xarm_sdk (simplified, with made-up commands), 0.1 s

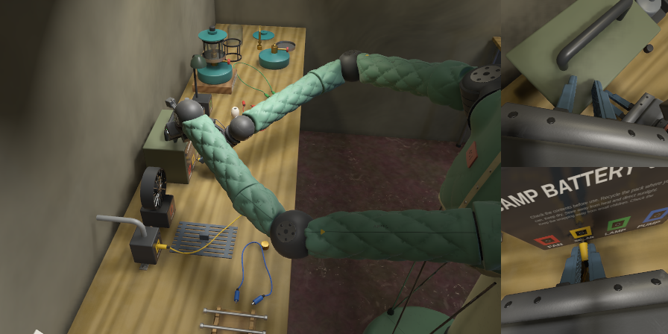R 922 -351 53, 70 0 -71, 0 -100 0, 12. L 988 -309 174, 34 -48 -81, -81 -58 0, 25. Base. Camera 604 817 1037, 9 -75 -65, -99 -12 0
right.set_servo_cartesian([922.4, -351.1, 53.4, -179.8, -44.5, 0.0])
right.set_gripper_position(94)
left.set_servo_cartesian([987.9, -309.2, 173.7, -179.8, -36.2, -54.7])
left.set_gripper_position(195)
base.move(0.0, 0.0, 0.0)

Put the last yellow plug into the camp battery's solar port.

right.set_servo_cartesian([928.5, -351.3, 53.4, -179.8, -44.5, 0.0])
right.set_gripper_position(2)
left.set_servo_cartesian([988.4, -309.6, 156.7, -179.7, -35.0, -54.7])
left.set_gripper_position(198)
base.move(0.0, 0.1, 0.0)
